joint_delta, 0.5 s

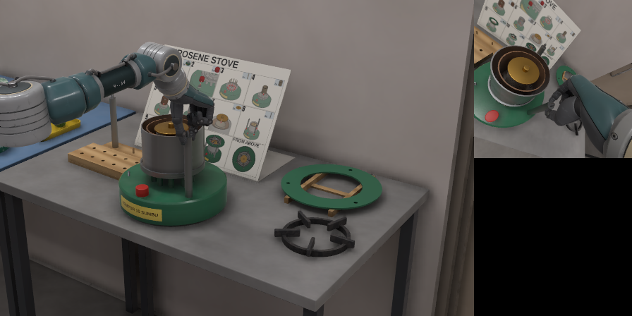R joints 66 101 -62 96 96 -57 -3, 443 -534 214, -1 -1 -100, 100 -2 -1, 7, tips 14 30 124, 16 59 126, 7 44 69, -10 42 62, -21 40 56. Torso joints 619. Base. Camera -745 -1508 840, 75 53 -40, 58 -81 1

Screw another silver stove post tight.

R500500500500499499501499t488502500i512500500m500500500r500500500l501500499 B500500500
